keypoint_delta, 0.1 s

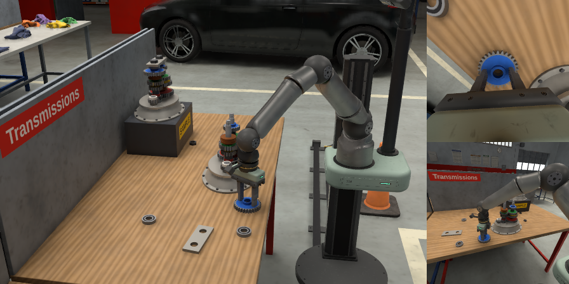R 104 836 1454, 0 100 0, -74 0 67, 48. Camera 863, -1 39 92, 100 2 0

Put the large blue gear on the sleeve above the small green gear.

R500500500470500527529500473
